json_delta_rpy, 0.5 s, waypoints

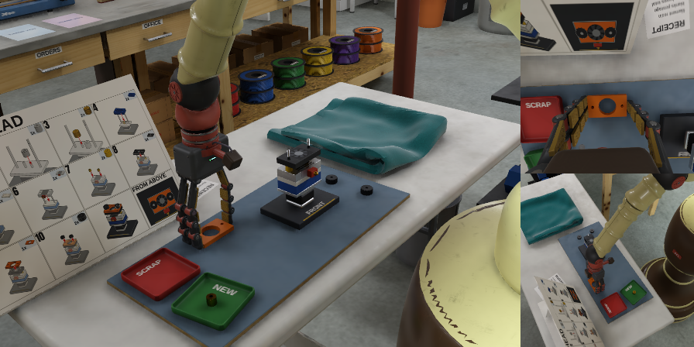R 647 -131 28, 0 0 -100, -11 -99 0, 77. Camera 4 551 631, 53 -70 -47, -81 -58 -6

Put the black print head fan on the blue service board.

{"arm": {"position": {"x": 0.0, "y": 1.1, "z": 0.5}, "rotation": {"roll": -0.2, "pitch": 0.0, "yaw": 0.0}, "grip": 0.68}}
